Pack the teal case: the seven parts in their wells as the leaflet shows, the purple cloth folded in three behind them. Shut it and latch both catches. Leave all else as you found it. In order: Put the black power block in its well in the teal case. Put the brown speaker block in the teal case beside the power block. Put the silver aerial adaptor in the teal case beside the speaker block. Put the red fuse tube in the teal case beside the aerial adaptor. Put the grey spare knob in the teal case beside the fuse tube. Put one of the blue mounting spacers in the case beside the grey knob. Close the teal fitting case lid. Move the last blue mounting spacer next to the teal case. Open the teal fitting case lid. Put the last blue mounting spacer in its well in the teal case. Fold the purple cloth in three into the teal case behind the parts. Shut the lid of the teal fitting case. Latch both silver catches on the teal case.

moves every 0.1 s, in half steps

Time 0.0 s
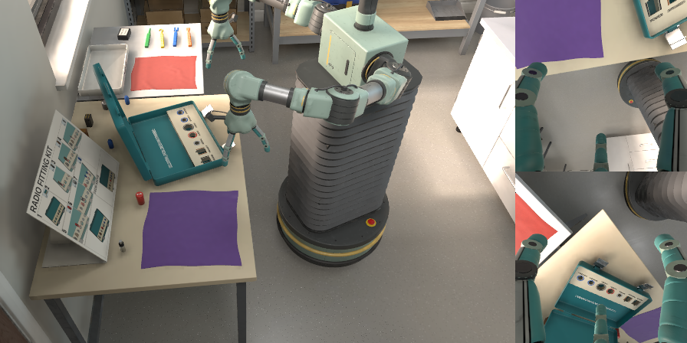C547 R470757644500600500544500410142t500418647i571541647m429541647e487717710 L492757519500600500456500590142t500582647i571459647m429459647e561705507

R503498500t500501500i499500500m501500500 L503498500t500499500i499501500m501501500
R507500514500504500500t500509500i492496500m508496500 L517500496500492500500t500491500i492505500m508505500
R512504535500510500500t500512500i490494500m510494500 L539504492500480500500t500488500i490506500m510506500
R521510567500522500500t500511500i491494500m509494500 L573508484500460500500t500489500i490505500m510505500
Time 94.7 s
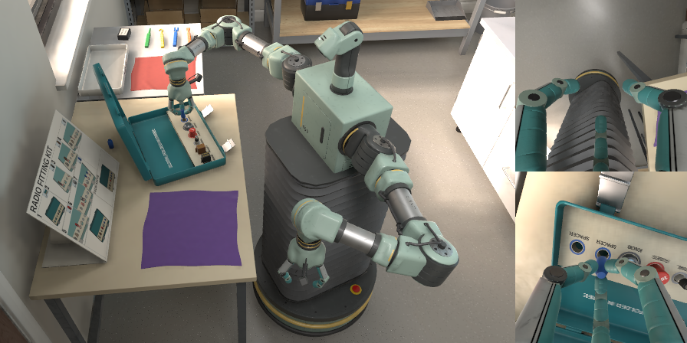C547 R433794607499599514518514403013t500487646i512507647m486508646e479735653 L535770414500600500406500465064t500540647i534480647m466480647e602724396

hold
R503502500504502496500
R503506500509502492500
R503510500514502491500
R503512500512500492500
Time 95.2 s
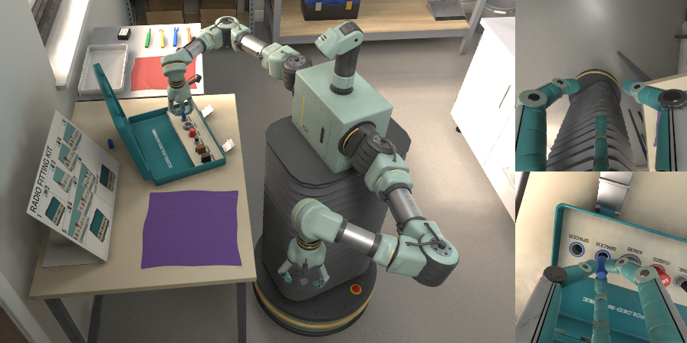C547 R434795607503598518518517403013t500487646i512507647m486508646e476736651 L535770414500600500406500465064t500540647i534480647m466480647e602724396

R501512501
R501510501
R503508503
R501506499
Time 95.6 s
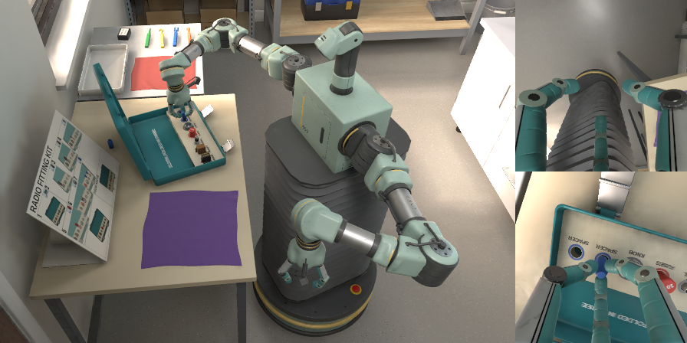C547 R434797607505598521518520404013t500487646i512507647m486508646e475736649 L535770414500600500406500465064t500540647i534480647m466480647e602724396

R500504494
R498502490
R498502490
R501502493
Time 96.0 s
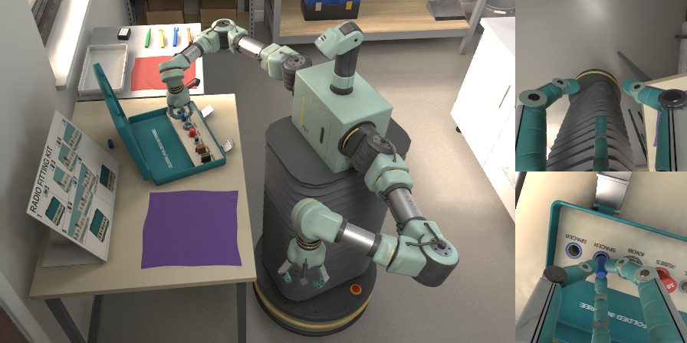C547 R433798606505598521518520404013t500487646i512507647m486508646e474737649 L535770414500600500406500465064t500540647i534480647m466480647e602724396

R501504496
R503504503492500503500
R503504508485500505500
R507502514478500507500
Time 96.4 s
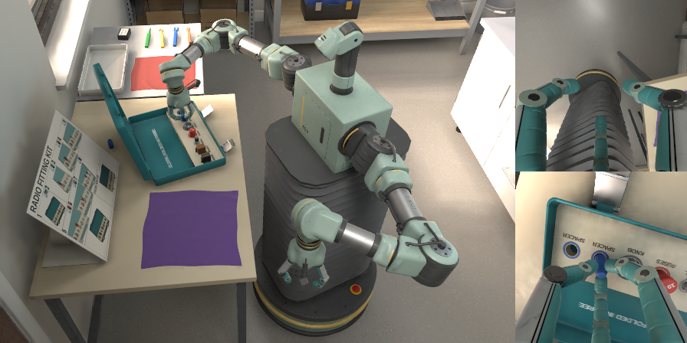C547 R433799606504598518518517403013t500487646i512507647m486508646e476737650 L535770414500600500406500465064t500540647i534480647m466480647e602724396

R508502515476500509500
R508504515476500509500
R507506514481500507500
R505508510485500505500
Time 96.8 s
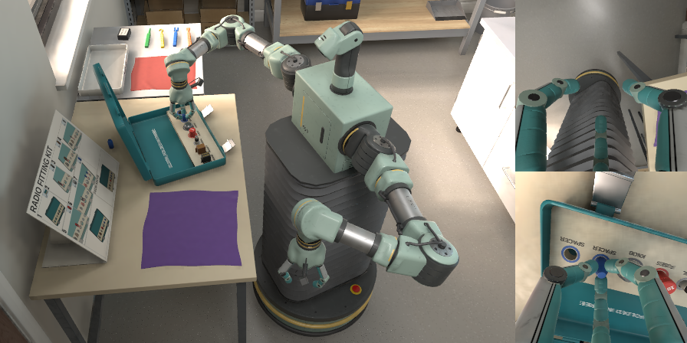C547 R434800607500600506517506402013t500487646i512507647m486508646e483736656 L535770414500600500406500465064t500540647i534480647m466480647e602724396

R504508504
R503508503
hold
hold
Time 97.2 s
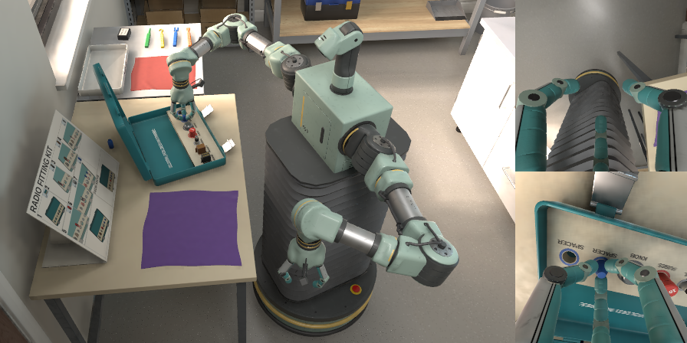C547 R434802608498600501518501402013t500487646i512507647m486508646e485736658 L535770414500600500406500465064t500540647i534480647m466480647e602724396

hold
Ri489494494m511495494
hold
Rt500505498i493496497m506497497
